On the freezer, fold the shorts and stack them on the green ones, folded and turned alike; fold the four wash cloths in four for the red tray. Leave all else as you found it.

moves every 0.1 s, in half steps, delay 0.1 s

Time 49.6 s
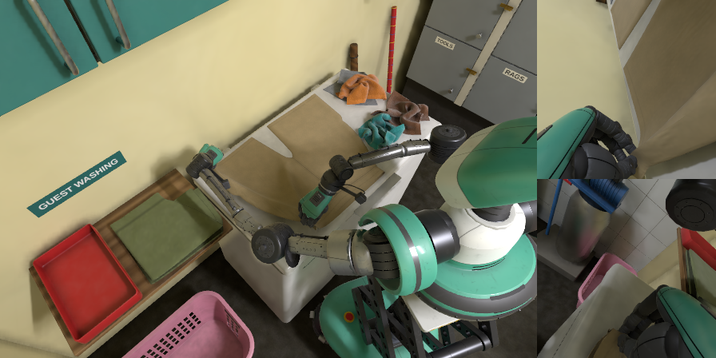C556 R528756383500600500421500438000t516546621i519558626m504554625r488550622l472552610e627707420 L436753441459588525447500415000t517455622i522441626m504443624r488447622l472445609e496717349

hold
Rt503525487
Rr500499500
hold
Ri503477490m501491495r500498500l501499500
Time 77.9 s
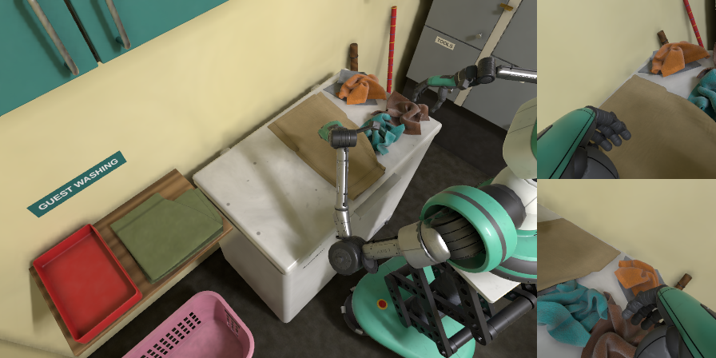C556 R629729481480597490428492569059t515510624i521584625m504584625r487584621l472587609e737687447 L547729432517597515531509405059t515490625i521416625m503416625r487416622l472413609e551736329

B461517558
B469514546
B479511532
B490505516
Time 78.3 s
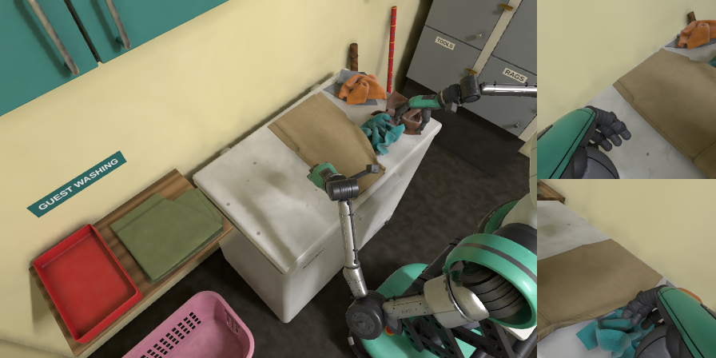C556 R612729457481597488418491557059t515510624i521584625m504584625r487584621l472587609e725687442 L538729396515597518546509412059t515490625i521416625m503416625r487416622l472413609e558736299

hold
hold
hold
hold
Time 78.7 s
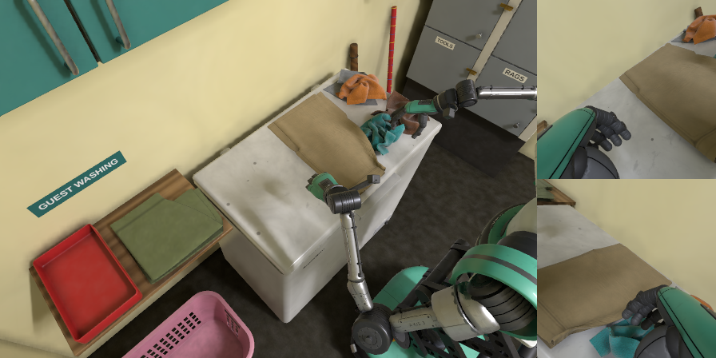C556 R610729457482597487417492555059t515510624i521584625m504584625r487584621l472587609e724687442 L538729394514597517547509412059t515490625i521416625m503416625r487416622l472413609e558736298

hold
hold
hold
hold
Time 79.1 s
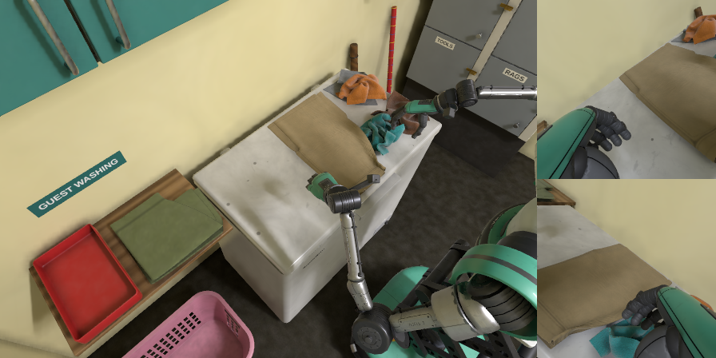C556 R610729456482597487417492555059t515510624i521584625m504584625r487584621l472587609e724687442 L538729393514597518547509412059t515490625i521416625m503416625r487416622l472413609e558736298

hold
hold
E488496
E463487
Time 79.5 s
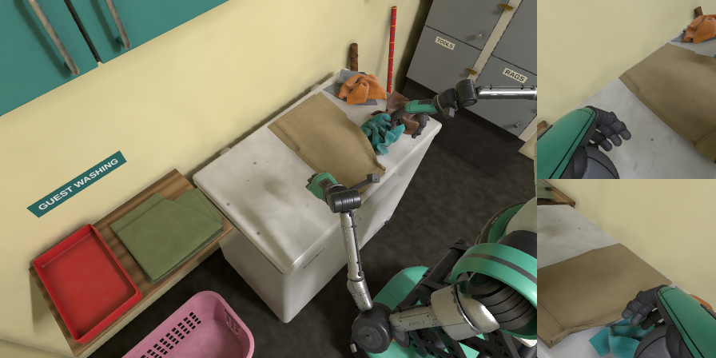C556 R610729456482597487417492555059t515510624i521584625m504584625r487584621l472587609e724687442 L538729394514597518547509412059t515490625i521416625m503416625r487416622l472413609e558736298

E432478
E413472
E415473
E440480
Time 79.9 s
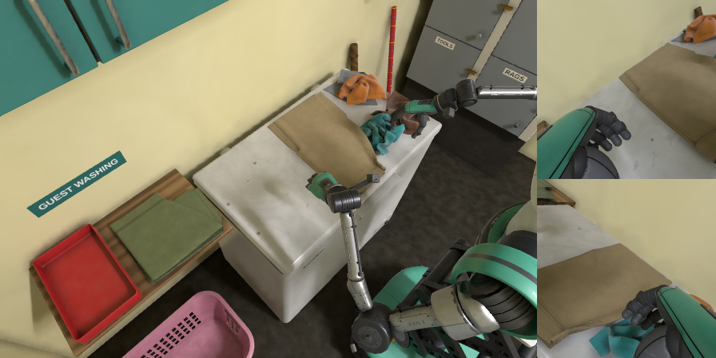C556 R610729456482597487417492555059t515510624i521584625m504584625r487584621l472587609e724687442 L538729394514597518547509412059t515490625i521416625m503416625r487416622l472413609e558736298

hold
hold
hold
hold
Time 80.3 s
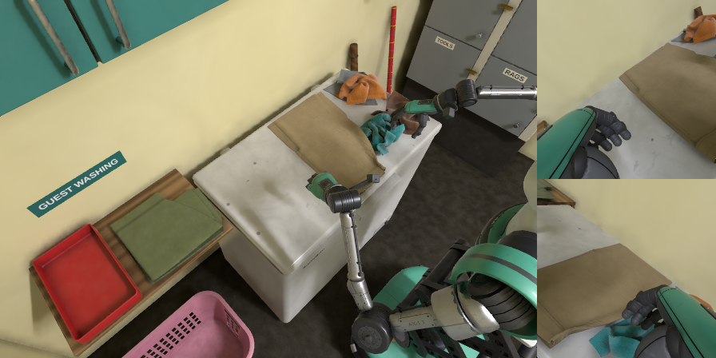C556 R610729456482597487417492555059t515510624i521584625m504584625r487584621l472587609e724687442 L538729393514597518547509412059t515490625i521416625m503416625r487416622l472413609e558736298

hold
hold
R488516484500500503500 L522516512503500500500
R476532467502502504500 L544532523506498500500
R473540459500502506500 L554538527506498500500
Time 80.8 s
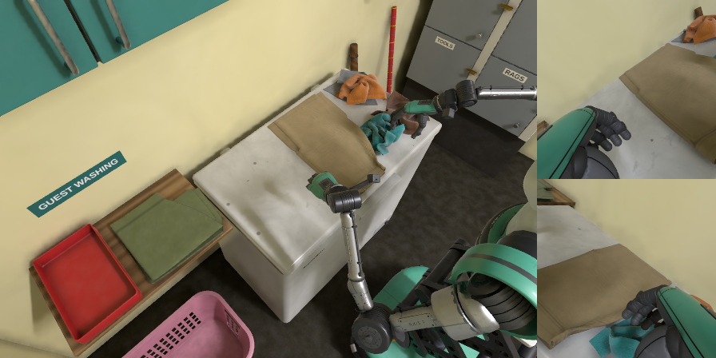C556 R608732454481597487417491555059t515510624i521584625m504584625r487584621l472587609e723689443 L541732395514597519547510412059t515490625i521416625m503416625r487416622l472413609e561738298

R473540459502502507500 L551538527506500500500
R473540459502502507500 L551538527506500500500
R470538459502502507500 L552538529506498500500
R471538460500502506500 L552538529507498501500
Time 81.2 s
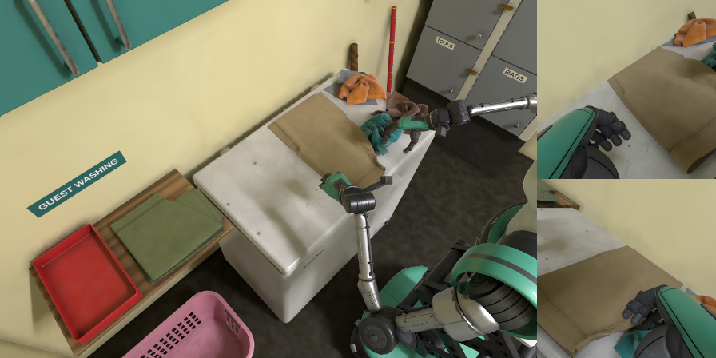C556 R602740445476596488419486556059t515510624i521584625m504584625r487584621l472587609e718693445 L552740401514596523548513413059t515490625i521416625m503416625r487416622l472413609e567743298

R471540460500500506500l500499500 L552538526
R471540460502500507500 L552538526506500500500
R471540460502502507500 L551538527506498500500t500499500i500501500l500501500
R473538459500502506500e465528503 L551538527506498500500m501501500
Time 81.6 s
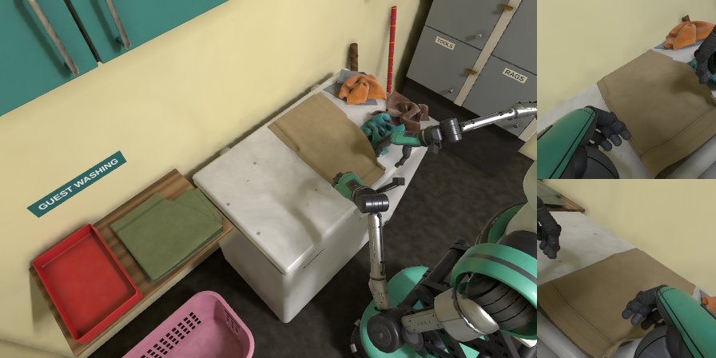C556 R596749436472595489420482557059t515510624i521584625m504584625r487584621l472586609e711699446 L563748408514595527549517414059t515490625i521416625m503416625r487416622l472413609e574748299

R473536462500502506500e466526502 L548536525506498500500
R483522477 L532522516504500501500
hold
R500500500
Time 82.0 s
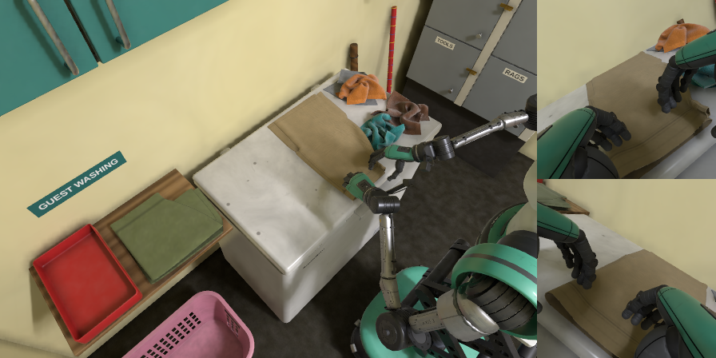C556 R591755430469594490421480558059t515510624i521584625m504584625r487584621l472586609e707703446 L571754412513595530549520415058t515490625i521417625m504417625r487416622l472414609e578750300

L500500500
R500502500 L500502500
R500516500 L500516500
R501530499 L499530499
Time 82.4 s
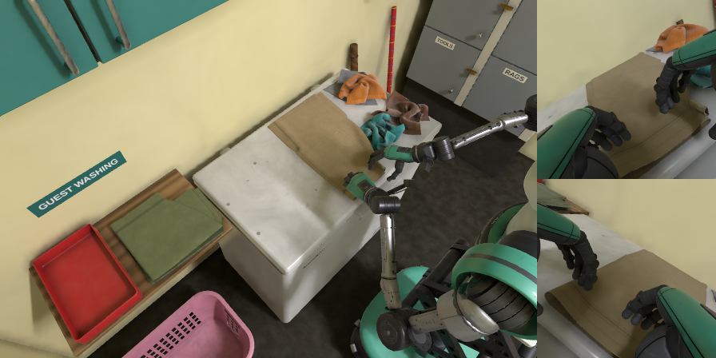C556 R591756430469594490421480558059t515510624i521584625m504584625r487584621l472586609e707703446 L571756412513594530549520415058t515490625i521417625m504417625r487416622l472414609e579751299

R501532499 L499532499
R500526500503500500500 L500526500
R501518501 L501520501
R500514500500500500500 L500514500
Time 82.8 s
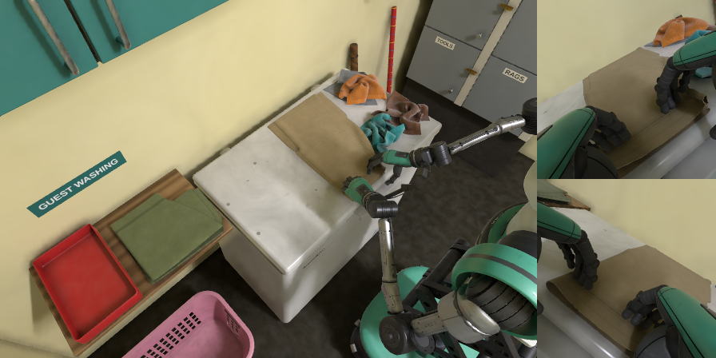C556 R591762430469595491421479557059t515510624i521584625m504584625r487584621l472586609e706706445 L570762412513595530549520415058t515490625i521417625m504417625r487416622l472414609e580751297

R500510500 L500508500
R500506500m500499500 L500506500r500501500
hold
R500504500r500499500 L500502500499498499500m499500500
